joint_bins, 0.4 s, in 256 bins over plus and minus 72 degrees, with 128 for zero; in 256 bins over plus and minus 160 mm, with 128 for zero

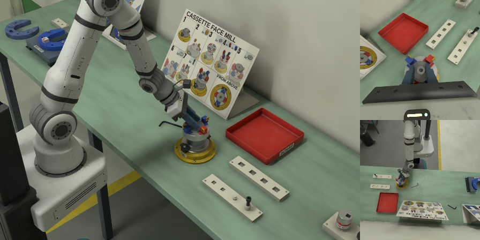R joints 16 24 138 -121 30 -23, 479 -220 132, 37 -55 -74, -83 -56 0, 28. Torso joints 539. Camera -615 -1025 1255, 60 48 -64, 63 -78 1

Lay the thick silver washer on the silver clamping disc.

128 125 128 133 126 122 67 128
